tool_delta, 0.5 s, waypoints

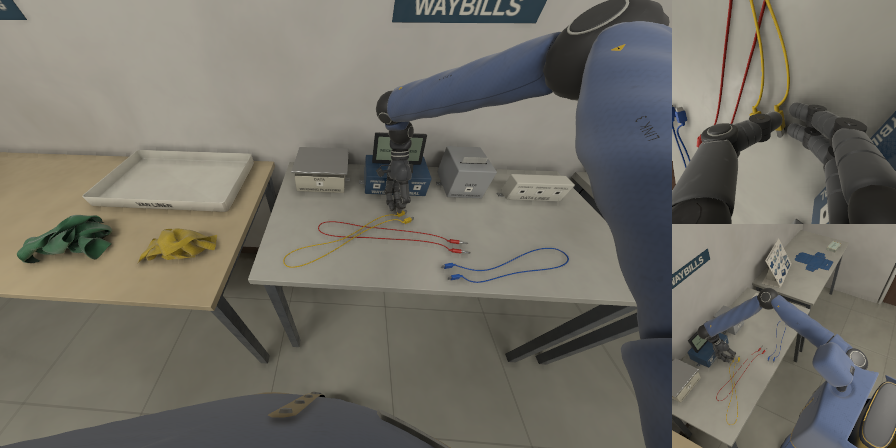R 230 606 646, 8 93 -35, -22 36 91, 7, tips 0 -14 175, 15 16 177, -15 16 177. Base. Camera 637, 0 74 68, 100 0 0

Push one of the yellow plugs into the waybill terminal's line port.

R497492511501499499508t500493503i500501501m500501501 B500500501
